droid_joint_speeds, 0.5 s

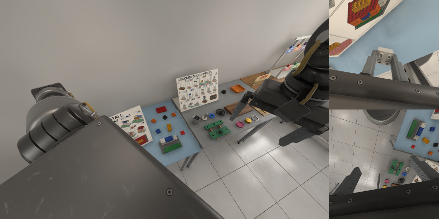R joints 156 2 -128 118 -29 44 -152, 383 -50 550, 0 0 -100, 0 100 0, 110. L joints 12 77 -111 133 16 -55 -79, 55 386 81, 0 0 -100, 32 -95 0, 30. Torso joints 834. Base. Camera 110 49 806, 50 40 -77, 62 -78 0

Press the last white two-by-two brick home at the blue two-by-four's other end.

[0.00, 0.00, 0.00, 0.00, 0.00, 0.00, 0.00, 0.00, 1.11, -0.51, -0.12, 0.02, -1.96, -0.01, 1.52, 0.85, 0.000, 0.000, 0.000, 0.000]
